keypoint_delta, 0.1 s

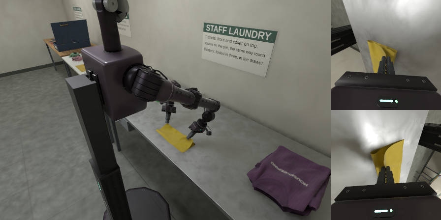R 127 846 973, -57 82 1, -71 -48 -52, 2. L -16 846 1162, -16 82 -55, 70 49 52, 2. Base. Camera 1693, -2 54 84, 100 4 0

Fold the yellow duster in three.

R506505502501500500495495495 L505503504500502501494497497 B500500500
